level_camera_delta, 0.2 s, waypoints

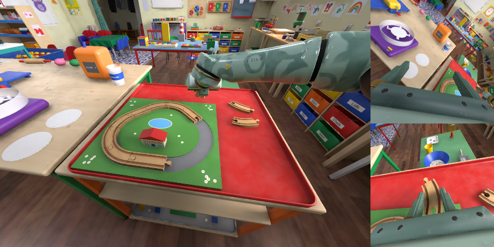R 68 249 486, 3 64 77, 100 0 -4, 39. L -440 44 148, -16 50 85, 88 -32 35, 110. Base. Head 7 43. Camera 1069, 0 68 73, 100 0 0

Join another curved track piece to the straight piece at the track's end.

R500491452499490500490 L500500500 B500500500
